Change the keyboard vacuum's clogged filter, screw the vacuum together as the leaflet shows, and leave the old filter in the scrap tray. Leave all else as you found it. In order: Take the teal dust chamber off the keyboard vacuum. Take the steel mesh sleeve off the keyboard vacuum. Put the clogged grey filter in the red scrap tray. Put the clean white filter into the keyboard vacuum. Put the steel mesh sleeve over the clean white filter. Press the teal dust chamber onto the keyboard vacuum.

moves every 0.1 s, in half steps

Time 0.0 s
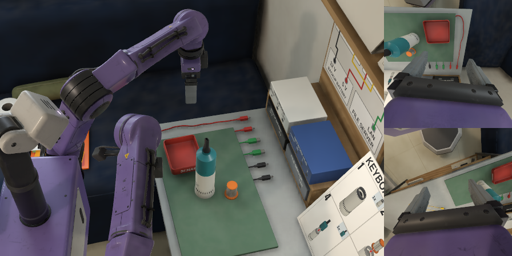C549 R478760429500600500496500600094e472722347 L505767524500600500496500600094e447711462

hold
R500496500 L500498500
R500490500e500490500 L500490500e500490500
R500478500e500478500 L500478500e500478500
R500466500e502466500 L500466500e500464500
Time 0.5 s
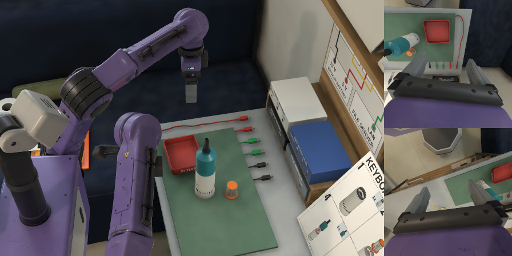C549 R478759429500600500496500600094e472720347 L505766524500600500496500600094e447710462

R498454500e500454500 L500454500e500454500
R498444500e498446500 L500442500e498448500
R500436500e496442500 L500434500e498444502
R500436500e496442500 L498434500e498444502
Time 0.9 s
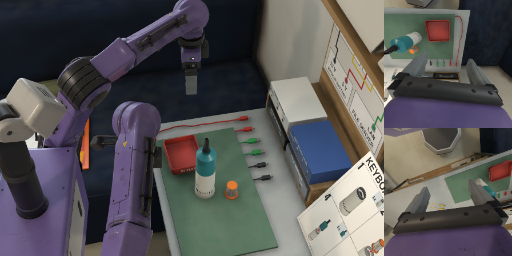C549 R478750429500600500496500600094e471712347 L505757524500600500496500600094e447702463

R500440500e498444500 L498440500e498444500
R500444500e500444500 L500444500e500444500
R500444500e500444500 L500446500e500444500
R500444500e500444500 L500444500e500444500
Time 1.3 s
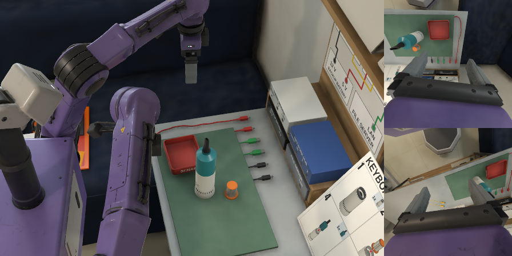C549 R478740429500600500496500600094e471703347 L505747524500600500496500600094e447693463

R500442500e500444500 L500442500e500444500
R500444500e500444500 L500444500e500444500
R500444500e500444500 L500444500e500444500
R500444498e500444500 L500444500e500444500
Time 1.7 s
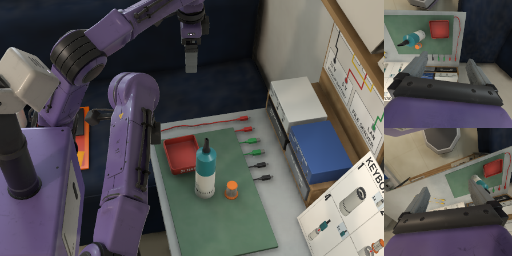C549 R478731429500600500496500600094e471694347 L505738524500600500496500600094e447684463

R500446498e500446498 L500446500e500444500
R500446500e500446500 L500446500e500446500
R500446500e500446500 L500446498e500446500
R500446500e500446500 L500446498e500446500
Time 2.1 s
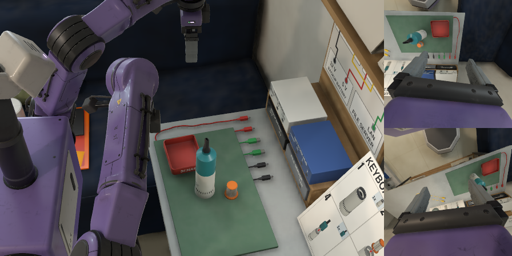C549 R478722429500600500496500600094e471685347 L505729524500600500496500600094e447675463

R500448500e502446500 L500448500e500446498
R500444500e500446500 L500446500e500444500
R500446500e500446500 L500446500e500444500
R500444500e500444500 L500444500e500444500
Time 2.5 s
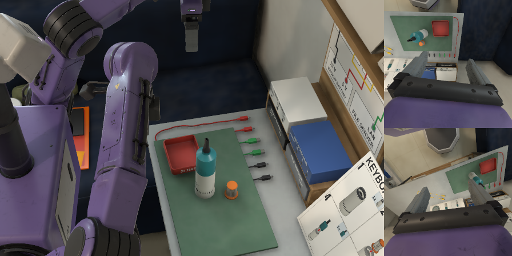C549 R478713429500600500496500600094e471676347 L505720524500600500496500600094e447666463

R500446500e500444500 L498444500e500444500
R500450500e502446498 L498450500e502446498
R500460500e506452497 L500460500e504448496
R500472500e506464497 L500472500e504462498
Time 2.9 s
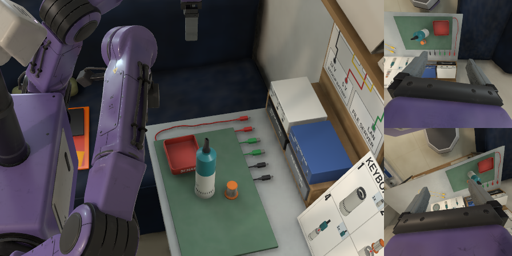C549 R478705429500600500496500600094e471667347 L505712524500600500496500600094e447657463

R500484498
hold
R500496500
hold
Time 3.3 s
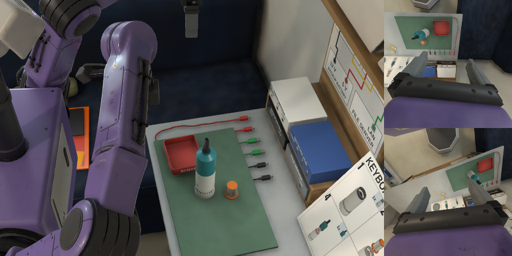C549 R478703429500600500496500600094e472664346 L505710524500600500496500600094e448654462

hold
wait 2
L498504498498502502500
L494518499497510506500
L488540497491522515500e506498526
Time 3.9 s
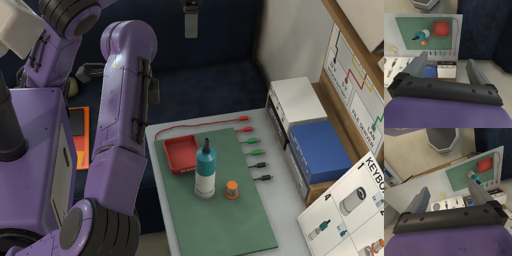C549 R478703429500600500496500600094e472664347 L504711524499600499498501600094e448654463

L480566496486538523500e510496543
L471588491479552532500e515496561
L463606485471568537500e519500575
L454618478462584542500e522504588
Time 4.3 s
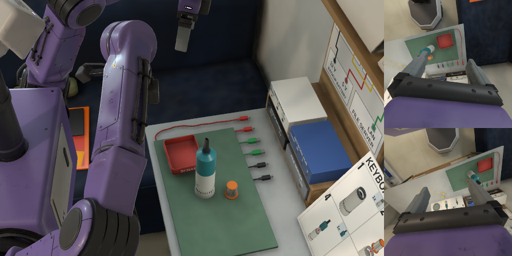C549 R478703429500600500496500600094e472664347 L500723522482598491523513597094e450653471

L445624469451600540500e523512602
L440624459441614539500e522518614
L440618453433626532500e519528623
L443608449422636525500e516538629
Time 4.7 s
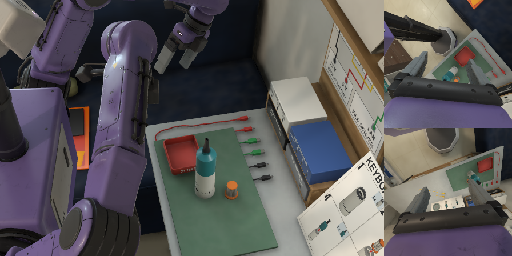C549 R478703429500600500496500600094e472664347 L491744516452586484566548558094e454656489

L451598446415642516500e510548634
L463586445408646506500e504558634
L479574448407648494500e496568633
L498560450406646484500e485578628
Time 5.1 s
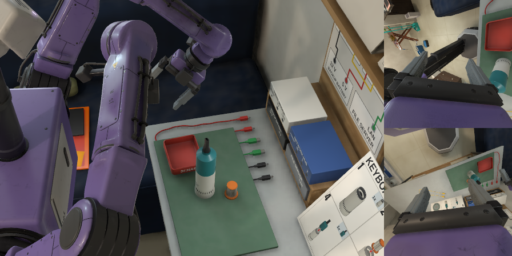C549 R478703429500600500496500600094e472664347 L484760508435575491573559466094e455665511

L516548454409644474500e477586623
L534534459416636463500e468592613
L549520465426628456500e461594604
L560504473437618449500e456594590
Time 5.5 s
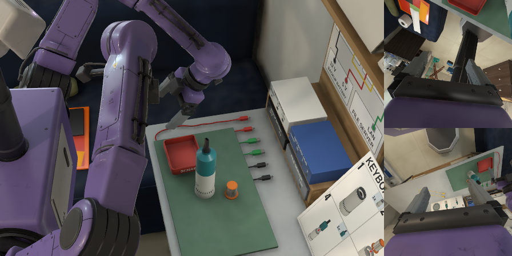C549 R478703429500600500496500600094e472664347 L488766501446584501523516404094e451679530

L565492484449606446500e451590579
L568480494461592445500e450586567
L565472504471578448500e451580555
L557468511482564451500e456572542
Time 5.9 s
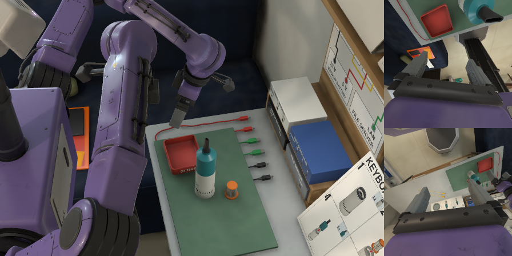C549 R478703429500600500496500600094e472664347 L499764499475597501468493406094e443694542

L550468516488552457500e459558532
L540470517495540464500e464548525
L529476515498528474500e475536516
L517486511499516484500
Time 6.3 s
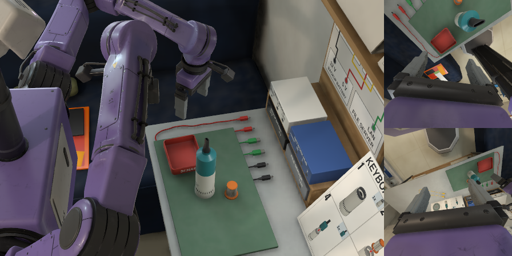C549 R478703429500600500496500600094e472664347 L506759502497600500443498418094e437702546

hold
hold
L500498500
hold
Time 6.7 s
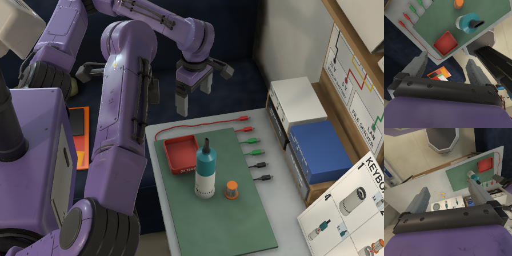C549 R478703429500600500496500600094e472664347 L507758502500600500441500420094e436704547

hold
R500504500502502500500 L502500496
R507528509510516495500 L508504473502502500500
R516556521519532490500 L517510446502506500500
R527592534531554487500 L530516411502510500500
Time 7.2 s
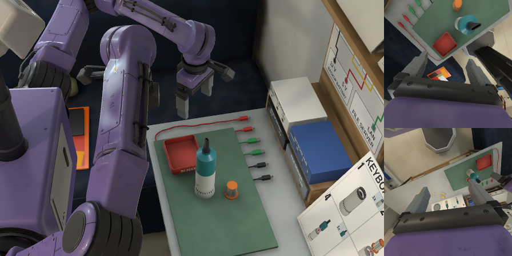C549 R478707430503600504503496600094e474666345 L508759499500600500440500420094e439701546

R536620541541568484500 L538520388500512500500
R540636549549578486500 L538518388500512500500
R541642551555582489500 L530516407498512498500
R537642555562580494500 L519510440498508498500
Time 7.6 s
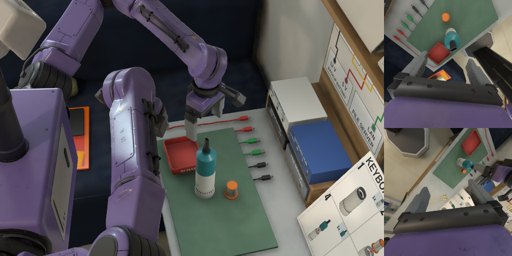C549 R486727437517596524541471586094e481675341 L514762482499600501435500424094e453692537

R535642555566578498500
R533640555569574504500
R533640553573570508500e553596507
R533638551575566513500e557624511
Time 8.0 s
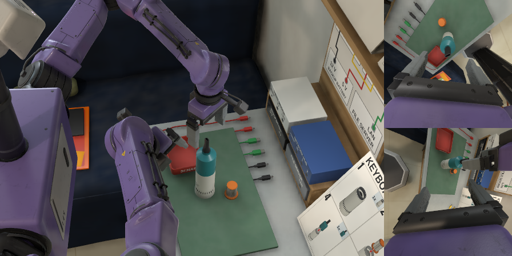C549 R492751446533582546571446545094e489688341 L515762479500600500433500425094e455691535

R533638551578562517500e555658513
R533636551582558521500
R533636551585554525500
R533636551587548528500
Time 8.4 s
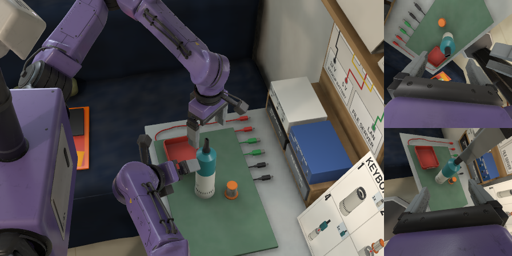C549 R499773455544562565584447493094e497716342 L515763478500600500433500426094e455691535

R532638547587544530500
R532638545587538532500
R532636539585534533500
R525622532575526527500
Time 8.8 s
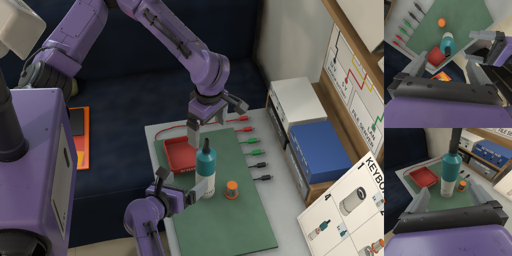C549 R505794464552535578585477453094e488755341 L515763478500600500433500425094e455691535

R518602522558518523500
R507568511537510515500
R502536504
hold
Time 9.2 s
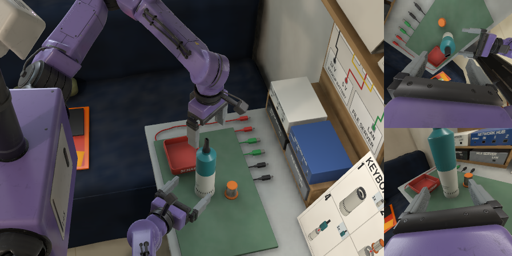C549 R507807467556520581582500443094e474773342 L515762479500600500433500425094e455691535

hold
hold
hold
R511502515500500500496 L500524500500506500494
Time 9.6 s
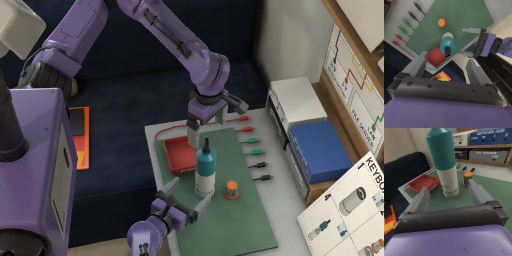C549 R507808467556519581582500443094e473774342 L515763478500600500433500425094e455691535

R523504530500500500491 L500550500500512500489
R534506543 L500572500500516500500
R537508549500500500495 L502580502500518500496
R536508547 L502580502500518500500e518536504
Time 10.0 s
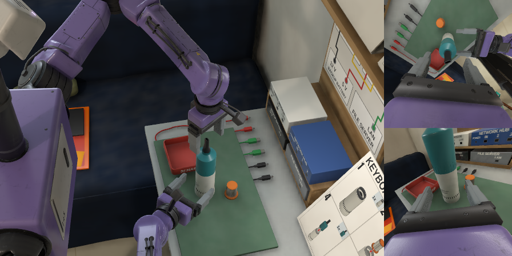C549 R512809473556519581582500443080e474774348 L516772478500600500428500431079e458695535

R532508543500500500496 L500576500500516500497
R527508538 L500570500500512500500
R523508534 L498562500500510498500
R516506523 L500542500
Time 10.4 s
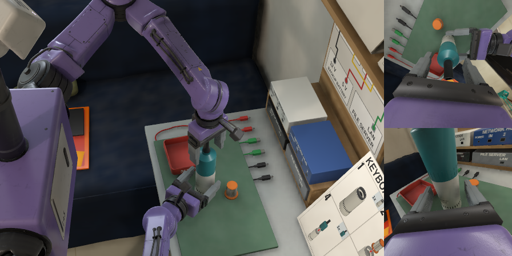C549 R517810480556519581582500443076e475773356 L516784479500600500423500437076e461700535

L500522500
L500508498500502500500
R500500500
R500500500
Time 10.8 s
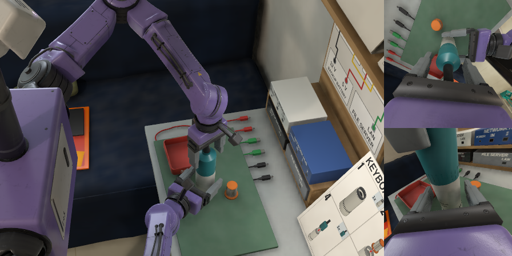C549 R518810481556519581582500443076e475773358 L516787479500600500421500438076e462701535

R500500500500500500460 L500498500
R500500500498500500460
R500500500498500500460
R500500500500500500490
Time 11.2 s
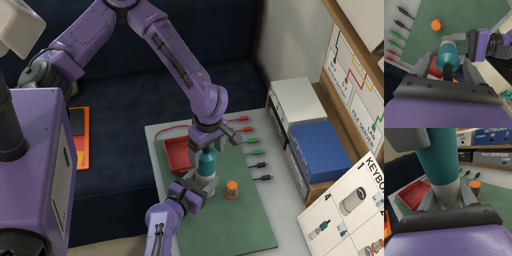C549 R518810481556519581582500443055e475773358 L516787479500600500421500438076e462701535

R500500500500500500490
R500500500500500500490
hold
hold
hold
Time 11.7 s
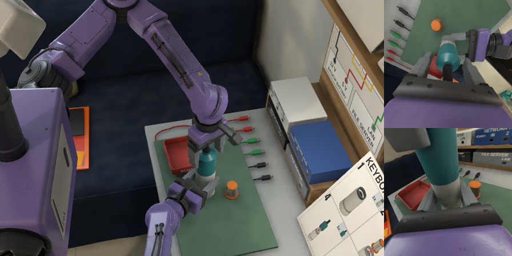C549 R518810481556519581582500443055e475773358 L516787479500600500421500438076e462701535

hold
L500500500500500500460
L500500500498494500460
L500500500498460500460
L498500500500420500490e500488496
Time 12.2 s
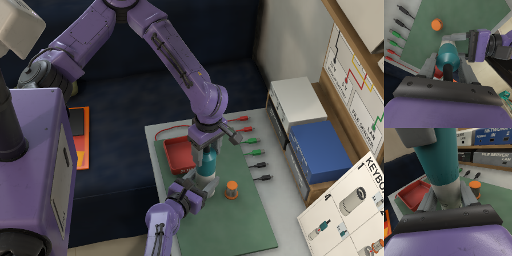C549 R518810481555519581583500444055e475773358 L516787479500600500425500434053e462701535

L498500500500386500490
L500500500500368500490
R500500500500502500500 L500500500500360500500
L500500500500358500500e505468484
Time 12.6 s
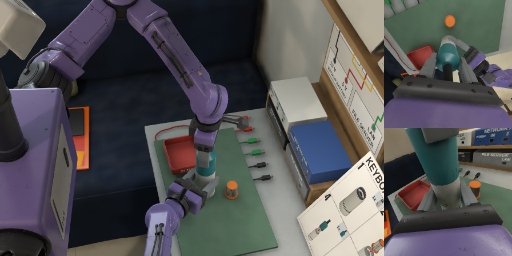C549 R518810481556519581582500443055e475773358 L516787479500600500484500401053e462696533

L500500500500358500500
L500500500500358500500
L500500500500358500500e504464478
R500500500 L500500498500358500500
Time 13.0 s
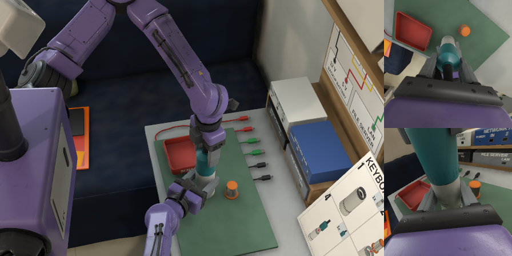C549 R518810481556519581582500443055e475773358 L516787479500600500560500420053e463690529

L500500498500360500500
L500500498500360500500e505456465
L500500498500358500500
L500500498500358500500
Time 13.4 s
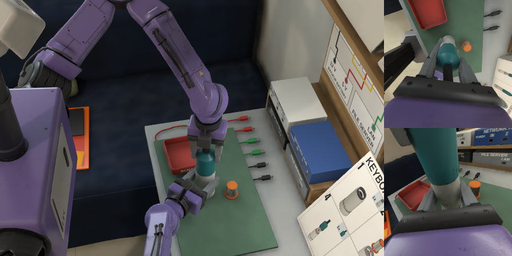C549 R518810481556519581582500443055e475773358 L515787479500600500599500488053e464683524

L500500500500358500500e506454451
L500500500500358500500
L502500500500358500500
L502500498500360500500e508456435
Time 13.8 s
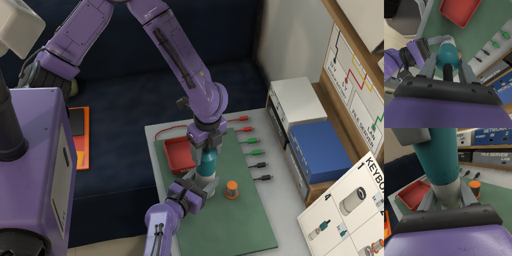C549 R518810481556519581582500443055e475773358 L515787479500600499577500564053e464675515

L502500498500360502500
L502500500500358502500
L502500500500358502500e506466427
L500500500500358500500
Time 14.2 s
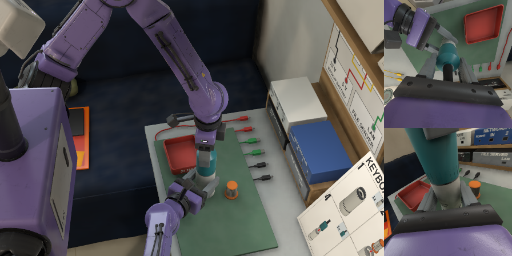C549 R518810481556519581582500443055e475773358 L515786479500600499507501600053e465669504

L500500500500360500500
L500500500500360500500e504478427
L502500500500360502500
L502500500500360502500
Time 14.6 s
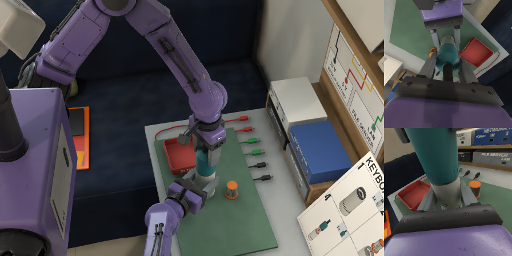C549 R518810481556519581582500443055e475773358 L515786479500600499433501574053e466665492

L502500500502358500500
L500500500502358500500e502494430
L500500500502360500500
L500500502502360500500
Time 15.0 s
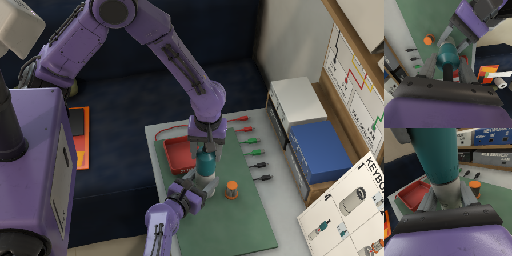C549 R518810481556519581582500443055e475773358 L515786478500600499400500503053e466663481

L500500502502366502500
L500500502502376502500
L500500500502414502500
L500500500502452502514
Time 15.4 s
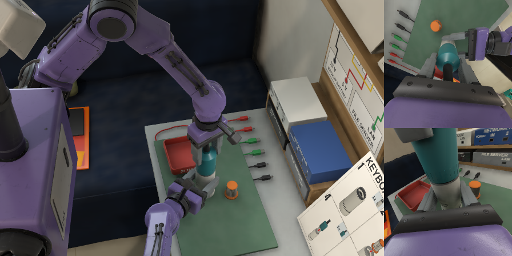C549 R518810481556519581582500443055e475773358 L516786479500600500422500437053e466663471

hold
hold
L498500500500500500500
L498500500500506500500
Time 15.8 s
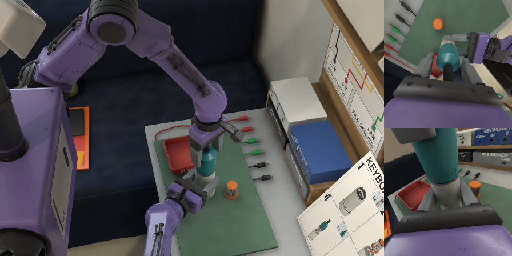C549 R518810481556519581582500443055e475773358 L516786479500600500428500431067e466664469

L500500500500534500500
L500500500500568500500
L500500500500600500500e501496552
L500500500500618500500
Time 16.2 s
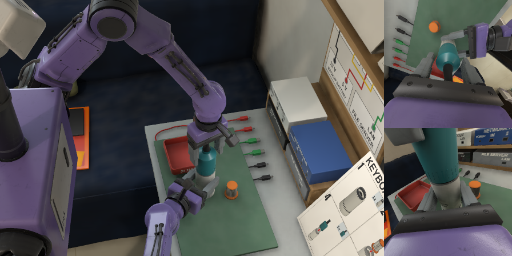C549 R518810481556519581582500443055e475773358 L515786479500600500410500456067e466663473

L500500500500626500500
L500500500500628500500
L500500500500628500500
L500500498500630500500
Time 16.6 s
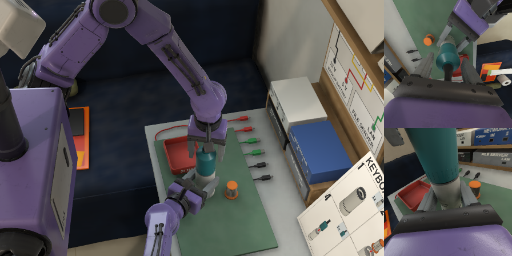C549 R518810481556519581582500443055e475773358 L515786479500600500404500527067e466663483

L500500500500630500500e498510568
L500500500500630500500
L500500500500630500500
L500500500500630500500
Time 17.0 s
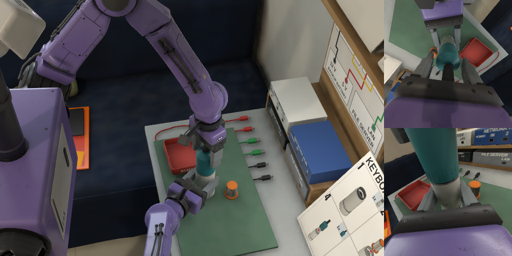C549 R518810481556519581582500443055e475773358 L515786479500600500448500585067e466665494

L500500500500630500500
L500500500500628500500e496530573
L500500500500628500500
L500500500500628500500
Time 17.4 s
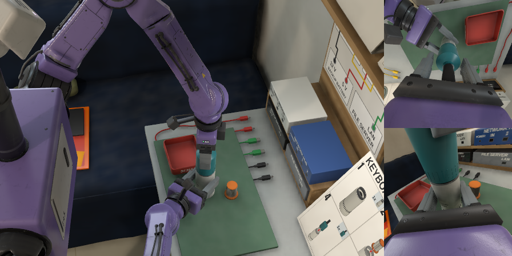C549 R518810481556519581582500443055e475773358 L515786479500600500519500598067e465670506

L500498500500630500500
L502498500500628500500e494542565
L500500500500622500500
L500500500500606500500
